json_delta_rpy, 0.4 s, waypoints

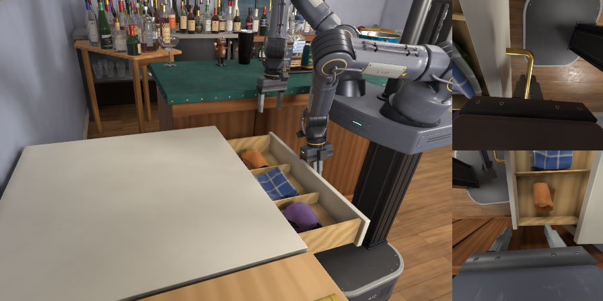R 322 -242 886, 0 3 -100, 100 -2 0, 70. L 238 -2 697, -7 21 -97, -99 5 9, 10. Base. Camera 941 679 1301, -37 -79 -49, -91 41 4

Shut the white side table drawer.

{"right": {"position": {"x": 0.1, "y": 0.1, "z": 0.0}, "rotation": {"roll": 0.0, "pitch": 0.1, "yaw": 0.0}}, "left": {"position": {"x": 157.6, "y": -10.3, "z": 0.3}, "rotation": {"roll": -0.6, "pitch": -20.9, "yaw": -4.1}, "grip": 0.00}}
